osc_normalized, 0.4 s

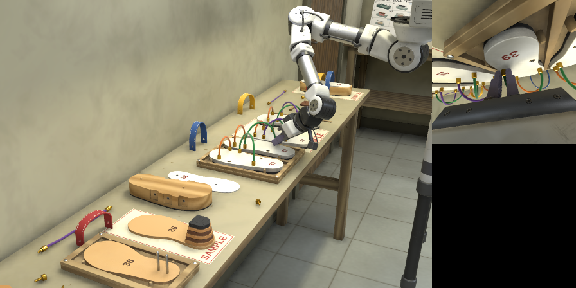R 590 188 47, 69 -23 -68, 32 95 0, 11. Base. Camera 74 1677 659, 42 -83 -37, -89 -45 0

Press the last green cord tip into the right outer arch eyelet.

[-0.002, -0.002, 0.048, -0.004, 0.007, -0.002, 0.57, 0.000, 0.000, 0.000]
